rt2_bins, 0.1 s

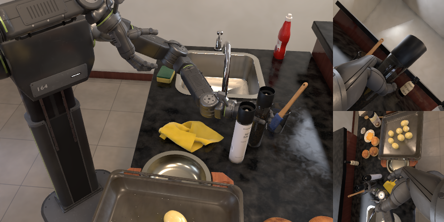R 429 162 415, 22 91 -36, 44 -42 -80, 73, tips 13 -3 104, 18 82 105, 3 82 105, -11 83 102, -24 83 88. L 625 470 136, 100 -9 -1, -9 -99 -7, 20, tips 13 -20 103, 18 -57 104, 3 -48 104, -10 -52 101, -23 -63 91. Camera 986 -248 795, -59 48 -65, 63 77 0

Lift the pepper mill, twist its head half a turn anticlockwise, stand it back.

0 127 126 126 138 150 122 25 128 128 128 128 128 128 128 128 128 128 128 128 128 128 128 128 128 128 128 128 128 73 128 132 128 128 123 128 128 123 128 128 123 128 128 125 128
